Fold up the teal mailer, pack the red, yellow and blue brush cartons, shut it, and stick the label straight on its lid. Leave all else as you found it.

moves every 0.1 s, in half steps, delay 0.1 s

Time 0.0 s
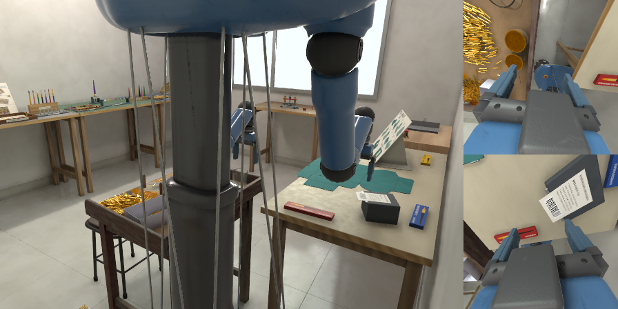C518 R621614537500600500582500442094e581580473 L520619594500600500581500442094e485586527

hold
L468496492508484499500
L421492481518460499500
L392490473524444500500
L384490470526440498500
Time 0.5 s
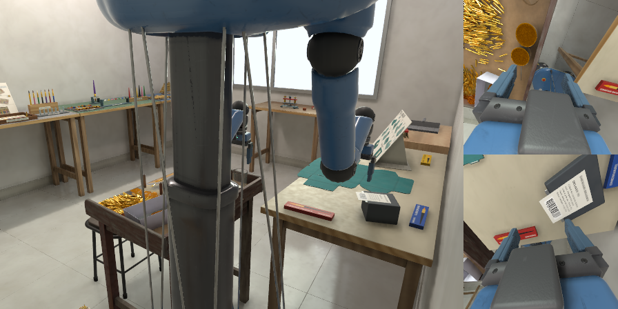C518 R622615538500600500582500442094e581580473 L506618591499599511593505465094e478590516

L384490470526440500500
L386490472524440502500
L387490474520440503500
L387490474514440505500
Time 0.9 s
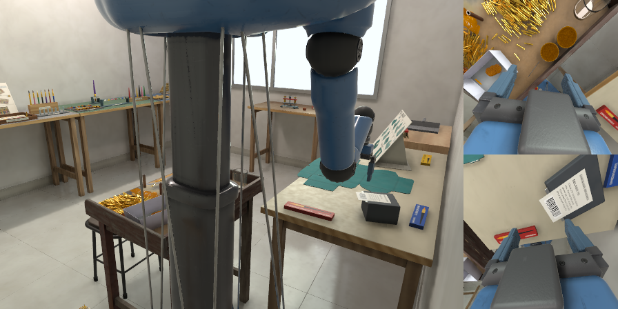C518 R621614537500600500582500442094e581580473 L480616585490596527599507511094e470592497

L384490472512440505500
L384490472512440505500
L384492472512440505500
L386492472512440505500
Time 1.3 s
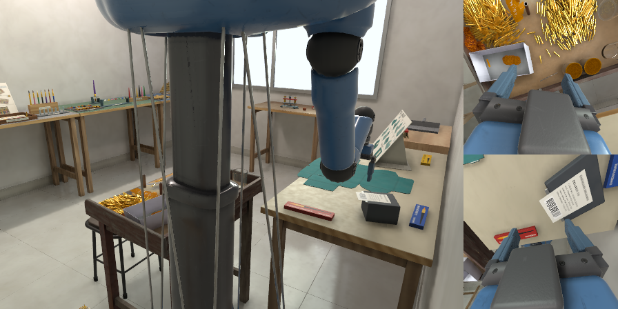C518 R621614537500600500582500442094e581580473 L455614579476593528584506554094e471591489

L386490472512440505500
L383490474512440505500
L383490474508440503500
L384490472506440502500
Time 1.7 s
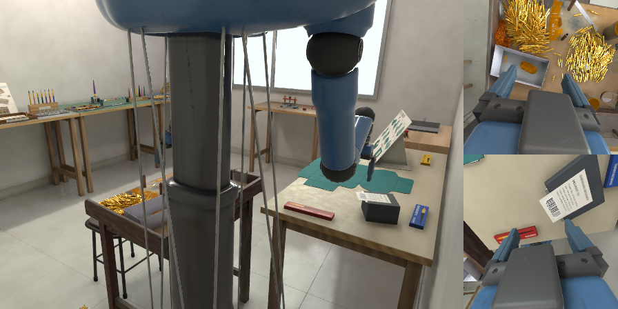C518 R621615537500600500582500442094e581580473 L430611572463590521551501586094e473591491

L383490474502442500500
L383490474500442496500
L383488474500440494500
L383490474498440494500
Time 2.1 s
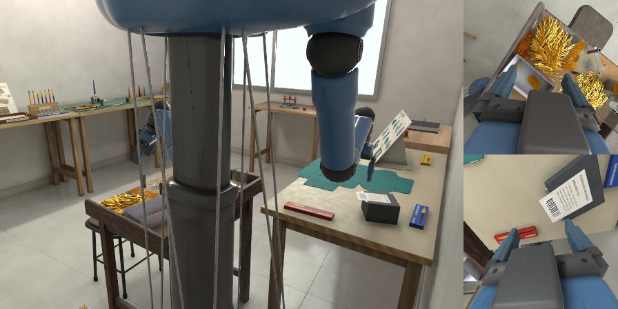C518 R621615537500600500582500442094e581580473 L404609566459591504509499600094e467591504

L413492480498456496500
L460494491
hold
hold
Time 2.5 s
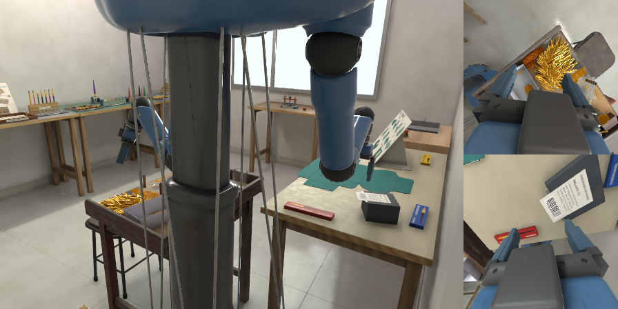C518 R621614538500600500582500442094e581580473 L393608564461592496489500599094e461590511

hold
hold
hold
L498502502
